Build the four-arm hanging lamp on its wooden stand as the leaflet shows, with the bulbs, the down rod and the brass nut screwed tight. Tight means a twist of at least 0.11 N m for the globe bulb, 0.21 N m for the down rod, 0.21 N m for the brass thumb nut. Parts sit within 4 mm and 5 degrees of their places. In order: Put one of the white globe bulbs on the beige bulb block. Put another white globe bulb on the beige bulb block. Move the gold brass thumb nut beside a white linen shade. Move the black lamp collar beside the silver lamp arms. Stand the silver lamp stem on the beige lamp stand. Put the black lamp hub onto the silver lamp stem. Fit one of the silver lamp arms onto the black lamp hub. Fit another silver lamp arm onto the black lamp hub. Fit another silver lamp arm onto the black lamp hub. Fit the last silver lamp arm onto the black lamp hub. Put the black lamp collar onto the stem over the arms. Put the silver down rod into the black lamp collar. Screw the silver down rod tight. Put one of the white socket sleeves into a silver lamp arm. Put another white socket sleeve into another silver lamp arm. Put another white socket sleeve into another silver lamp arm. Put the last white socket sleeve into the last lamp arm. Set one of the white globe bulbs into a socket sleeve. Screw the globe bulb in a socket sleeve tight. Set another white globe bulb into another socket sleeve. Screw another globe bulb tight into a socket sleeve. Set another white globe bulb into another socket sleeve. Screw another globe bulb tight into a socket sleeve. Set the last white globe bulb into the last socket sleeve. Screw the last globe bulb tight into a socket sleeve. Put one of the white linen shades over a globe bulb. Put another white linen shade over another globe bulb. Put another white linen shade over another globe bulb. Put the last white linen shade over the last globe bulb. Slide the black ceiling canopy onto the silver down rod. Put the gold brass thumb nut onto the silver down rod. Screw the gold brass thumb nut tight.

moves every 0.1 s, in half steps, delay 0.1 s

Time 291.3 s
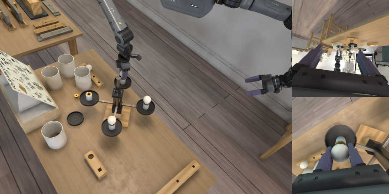C551 R496735479500600501532501405043e454620520 L670702446424562520474500403094e715621499

R498500500500614502500
R500500498500618502500e493518511
R500500500500618502500
R500500498500618502500
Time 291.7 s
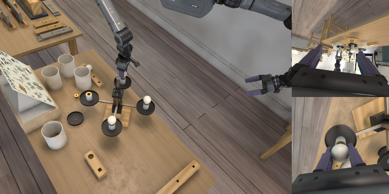C551 R496735479500600501449501414043e452625522 L670702446424562520474500403094e715621499

R500500500500618502500
R498502500500616502500
R498502500500616502500e495518511
R500500498500618502500
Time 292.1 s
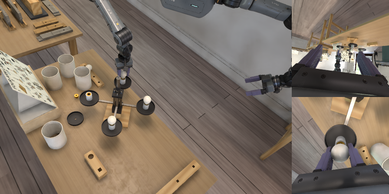C551 R496735479500600501401501485043e451630525 L670702446424562520474500403094e715621499

R500500498500618502500
R500500500500618502500
R498500500500618502500e500518506
R500500500501618502500
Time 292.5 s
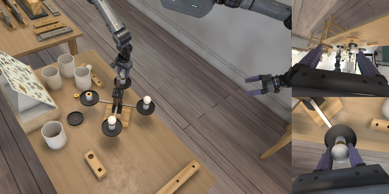C551 R496735479501600500427500569043e450635528 L670702446424562520474500403094e715621499

R500500500501616502500
R500502500501616502500
R500502502501618502500e504514501
R500502502502618500500e504496493
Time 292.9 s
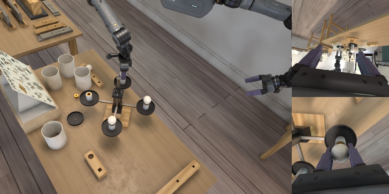C551 R496735479500600499508501600043e450639530 L670702446424562520474500403094e715621499

R500502500504618501500
R500502500504618501500e505510497
R502504500502618500500e500500498
R502502500500618498500e500498498
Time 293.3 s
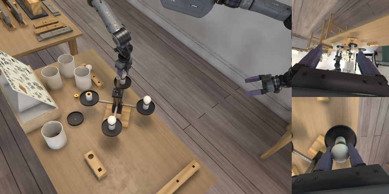C551 R496735479499600500583501556043e451639529 L670702446424562520474500403094e715621499

R500500500500618498500
R500500500500616500500
R500500500500616500500e500514506
R500500500500610500512
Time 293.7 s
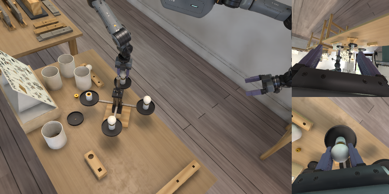C551 R496735479500600501596501470043e451642530 L670702446424562520474500403094e715621499

R500500500500568500500
R500500500500524500500
hold
hold
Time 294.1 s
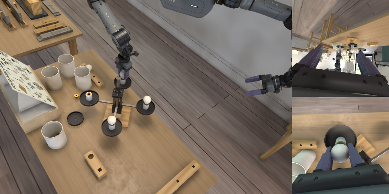C551 R496735479500600501575501434050e451643531 L670702446424562520474500403094e715621499

hold
hold
hold
R500500500500450500500
R500500500500400500500e498482493
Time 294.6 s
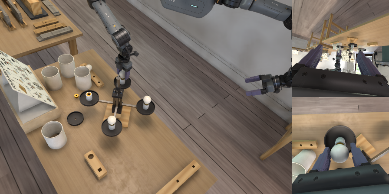C551 R495735479500600501579501438055e451643531 L670702446424562520474500403094e715621499

R500500498499384498500
R500500498500384498500
R500500500500384500500e501480490
R502498500500384500500
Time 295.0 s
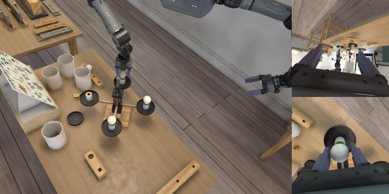C551 R495736479500600501598500520055e451638529 L670702446424562520474500403094e715621499

R502500500500382498500
R500500500500382498500
R498500500500382500500e501478490
R500500500500384500500
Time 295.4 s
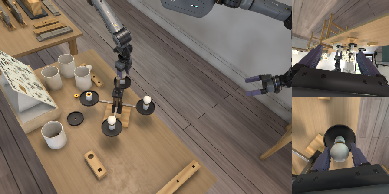C551 R496735479500600501545499589055e451634527 L670702446424562520474500403094e715621499

R500500500500384498500
R500500500500384498500e502478490
R500500500500382500500
R500500500500382500500
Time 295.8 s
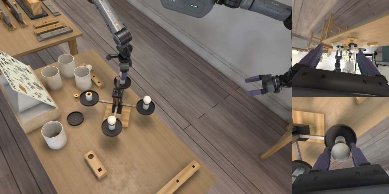C551 R496735479500600501459499591055e452630524 L670702446424562520474500403094e715621499

R500500500500384498500e502474490
R500498500500384498500
R500498500500384498500
R500500500500384498500
